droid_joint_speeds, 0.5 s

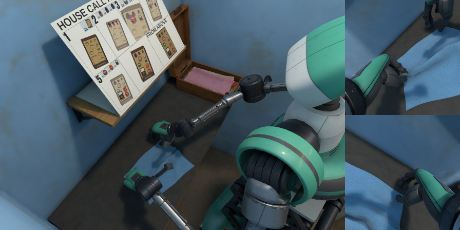R joints 68 -6 -91 69 13 -66 86, 526 197 20, 19 11 -98, 97 12 20, 31, tips 14 24 125, 24 70 126, 6 70 125, -10 40 66, -21 40 59. L joints -17 36 22 118 45 -60 1, 416 386 21, 5 -8 -100, -100 1 -5, 0, tips 14 -38 125, 24 -49 125, 7 -50 125, -10 -43 56, -22 -42 51. Torso joints 236. Base. Camera 28 568 912, 47 -45 -76, -72 -70 -3

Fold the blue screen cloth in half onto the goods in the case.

[0.03, -0.11, 0.03, -0.27, 0.09, 0.26, -0.19, 0.79, 0.002, 0.004, 0.000, 0.000, 0.000, 0.000, 0.000, 0.000, 0.000, 0.000, 0.000, 0.000, 0.000, 0.000, 0.000, 0.00, 0.00, 0.00, 0.00, 0.00, 0.00, 0.00, 1.00, 0.000, 0.000, 0.000, 0.000, 0.000, 0.000, 0.000, 0.000, 0.000, 0.000, 0.000, 0.000, 0.000, 0.000, 0.000, 0.000, 0.000, 0.000, 0.000]
